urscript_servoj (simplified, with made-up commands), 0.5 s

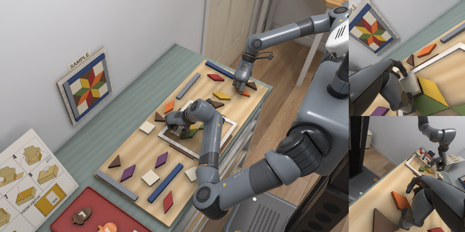R joints 16 91 -37 120 118 -53 -71, 403 -289 45, -2 0 -100, 3 100 0, 25, tips 17 18 108, 27 75 109, 6 44 75, -13 40 66. L joints 36 45 -60 116 17 -81 77, 543 89 58, -1 0 -100, -100 -8 1, 28, tips 17 -17 108, 27 -76 109, 6 -45 63, -14 -43 56. Torso joints 675. Camera 133 831 1181, 31 -55 -77, -86 -50 1
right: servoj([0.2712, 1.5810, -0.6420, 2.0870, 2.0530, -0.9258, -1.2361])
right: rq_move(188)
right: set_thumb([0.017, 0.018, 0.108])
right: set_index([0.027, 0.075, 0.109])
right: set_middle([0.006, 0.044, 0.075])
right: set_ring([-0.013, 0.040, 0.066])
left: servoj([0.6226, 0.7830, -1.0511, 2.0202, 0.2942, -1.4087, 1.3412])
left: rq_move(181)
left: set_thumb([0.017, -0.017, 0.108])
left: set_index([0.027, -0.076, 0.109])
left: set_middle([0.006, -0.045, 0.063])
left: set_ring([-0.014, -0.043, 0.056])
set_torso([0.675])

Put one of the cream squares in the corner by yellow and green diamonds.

right: servoj([0.2625, 1.5661, -0.6500, 2.0823, 2.0321, -0.9081, -1.2556])
right: set_index([0.026, 0.075, 0.109])
left: servoj([0.5942, 0.7812, -1.0643, 2.0042, 0.2574, -1.3679, 1.3556])
left: rq_move(222)
left: set_thumb([0.018, -0.025, 0.106])
left: set_index([0.027, -0.069, 0.106])
left: set_ring([-0.013, -0.043, 0.057])
